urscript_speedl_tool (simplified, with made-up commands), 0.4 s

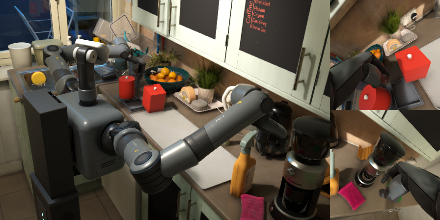R 352 611 938, 0 100 0, 100 0 4, 8, tips 17 29 123, 25 63 125, 6 44 75, -13 41 66. L -119 731 1845, 1 100 0, -79 1 -62, 0, tips 16 -39 123, 24 -51 125, 6 -44 75, -13 -40 66. Base. Camera 1826, 2 45 89, 100 -4 0

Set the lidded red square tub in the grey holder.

right: speedl(in_tool([0.000, 0.000, 0.000, 0.00, 0.00, 0.00]), a=5)
right: rq_move(235)
right: set_thumb([0.000, 0.000, 0.000])
right: set_index([0.000, 0.000, 0.000])
right: set_middle([0.000, 0.000, 0.000])
right: set_ring([0.000, 0.000, 0.000])
left: speedl(in_tool([0.025, -0.012, 0.000, 0.00, 0.00, 0.01]), a=5)
left: rq_move(234)
left: set_thumb([-0.001, 0.030, 0.001])
left: set_index([0.003, -0.033, 0.001])
left: set_middle([0.000, 0.000, 0.000])
left: set_ring([0.000, 0.000, 0.000])
set_base([0.000, 0.000, 0.000])
